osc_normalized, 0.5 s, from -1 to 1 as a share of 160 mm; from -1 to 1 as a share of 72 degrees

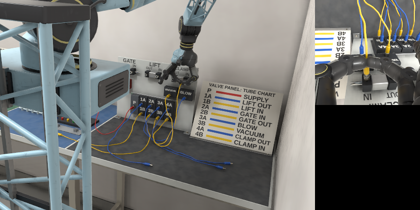R 852 -60 1137, 15 8 -98, 4 99 9, 0, tips 0 -13 159, 30 95 176, 0 6 162, -30 94 177. Camera -487 -442 1528, 88 33 -34, 37 -93 6

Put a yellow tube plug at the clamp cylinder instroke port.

[0.045, 0.002, 0.009, -0.001, -0.004, 0.000, 1.00, 0.000, 0.000, 0.000, 0.000, 0.000, 0.000, 0.000, 0.000, 0.000, 0.000, 0.000, 0.000]
